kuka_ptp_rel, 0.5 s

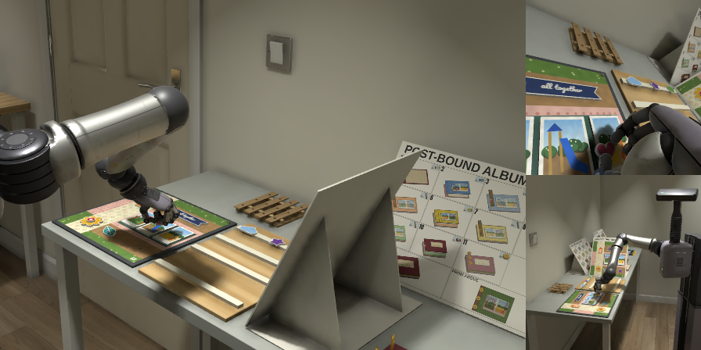R joints 105 27 46 103 61 76 -22, 527 -133 834, 24 10 -97, 38 -93 0, 8, tips 14 25 90, 15 54 91, 5 37 58, -8 35 51. Torso joints 760. Base. Camera -723 -888 1509, 87 35 -35, 38 -92 3

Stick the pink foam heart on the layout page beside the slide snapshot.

PTP_REL {A1 -3.22, A2 -3.87, A3 0.24, A4 -3.61, A5 -0.05, A6 -0.35, A7 1.69}
GRIP(4.8)
SET_thumb({thumb_x 0.0, thumb_y -1.6, thumb_z 0.9})
SET_index({index_x 0.3, index_y 0.6, index_z 0.0})
SET_middle({middle_x 0.0, middle_y 0.0, middle_z -1.4})
SET_ring({ring_x 0.0, ring_y -0.1, ring_z -1.0})
